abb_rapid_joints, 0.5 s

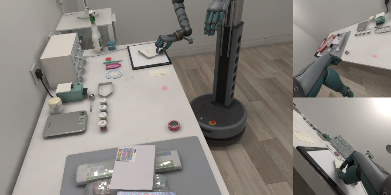R joints -23 38 -42 104 -73 -75 109, 312 -282 768, 51 -41 -76, 71 -31 64, 0, tips 15 38 123, 16 54 124, 7 44 72, -10 40 64, -21 39 58. L joints 86 51 -76 115 60 -85 63, 478 150 1049, 0 0 -100, -100 0 0, 96, tips 15 12 123, 21 -106 124, 4 -106 125, -13 -107 122, -28 -104 102. Torso joints 761. Camera 1471 609 1459, -61 -54 -58, -61 78 -9
T_ROB_R: MoveAbsJ [-23.4,38.0,-41.9,103.5,-73.1,-75.4,109.4], vmax, fine, tool0;
T_ROB_R: g_MoveTo 0.0;
T_ROB_R: Set_thumb [15.1,38.0,123.0];
T_ROB_R: Set_index [16.4,54.5,124.0];
T_ROB_R: Set_middle [6.6,43.8,72.1];
T_ROB_R: Set_ring [-9.6,40.2,64.2];
T_ROB_R: Set_little [-21.3,39.0,58.1];
T_ROB_L: MoveAbsJ [86.3,50.7,-75.7,115.3,59.6,-84.5,62.9], vmax, fine, tool0;
T_ROB_L: g_MoveTo 96.0;
T_ROB_L: Set_thumb [15.1,12.0,123.1];
T_ROB_L: Set_index [21.1,-105.7,124.2];
T_ROB_L: Set_middle [4.0,-106.2,125.3];
T_ROB_L: Set_ring [-12.5,-106.9,121.5];
T_ROB_L: Set_little [-28.1,-104.4,102.2];
Set_torso [760.6];

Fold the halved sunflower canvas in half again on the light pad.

T_ROB_R: MoveAbsJ [-22.8,34.9,-43.9,96.6,-81.9,-78.7,116.1], vmax, fine, tool0;
T_ROB_R: Set_thumb [15.5,38.7,123.6];
T_ROB_R: Set_index [16.7,54.2,123.4];
T_ROB_R: Set_middle [6.7,43.9,66.5];
T_ROB_R: Set_ring [-9.5,41.2,59.5];
T_ROB_R: Set_little [-20.7,39.8,53.5];
